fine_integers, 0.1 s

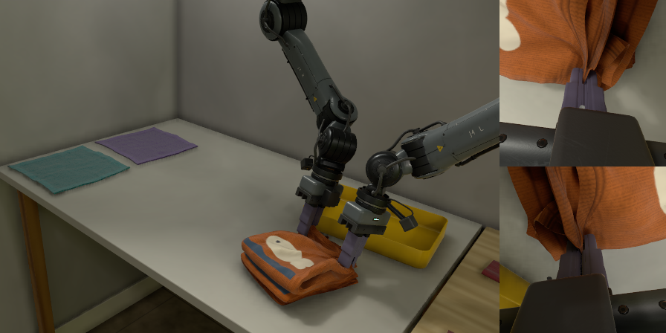R 101 -80 54, 30 -1 -96, 95 -4 30, 6. L 105 58 55, 31 -1 -95, -95 3 -31, 3. Base. Camera 757 597 612, -53 -74 -40, -83 56 6
10111,-8002,5429,20960,20206,3085,596,10455,5775,5525,-20217,20886,-3322,290,0,0,0

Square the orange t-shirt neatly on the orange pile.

10086,-7970,5527,20833,20204,3150,593,10442,5806,5520,-20211,20884,-3319,0,1,-3,-1
